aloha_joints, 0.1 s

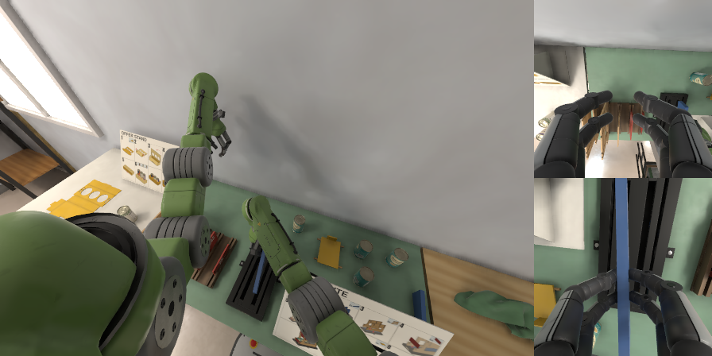R joints -49 21 30 41 134 126 88, 406 160 108, -8 -14 -99, -12 98 -13, 8, tips 18 -11 146, 18 13 146, -18 14 146, -18 -10 146. L joints 26 52 42 16 54 -140 119, 624 459 373, 0 0 -100, 1 -100 0, 29, tips 18 22 146, 18 -23 146, -18 -23 146, -18 23 146. Torso joints 833. Base. Camera 109 33 880, 64 25 -73, 37 -93 0
[0.447, 0.904, 0.728, 0.274, 0.941, -2.441, 2.073, 0.23, 0.018, 0.022, 0.146, 0.018, -0.023, 0.146, -0.018, -0.023, 0.146, -0.018, 0.023, 0.146, -0.850, 0.373, 0.517, 0.710, 2.334, 2.197, 1.530, 0.07, 0.018, -0.011, 0.146, 0.018, 0.013, 0.146, -0.018, 0.014, 0.146, -0.018, -0.010, 0.146, 0.833, 0.000, 0.000, 0.000]

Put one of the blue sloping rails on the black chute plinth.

[0.446, 0.905, 0.727, 0.273, 0.941, -2.441, 2.073, 0.23, 0.018, 0.023, 0.146, 0.018, -0.023, 0.146, -0.018, -0.023, 0.146, -0.018, 0.023, 0.146, -0.896, 0.453, 0.393, 0.702, 2.434, 2.099, 1.736, 0.00, 0.018, 0.006, 0.137, 0.018, -0.011, 0.134, -0.018, -0.012, 0.134, -0.018, 0.015, 0.133, 0.833, 0.000, 0.000, 0.000]
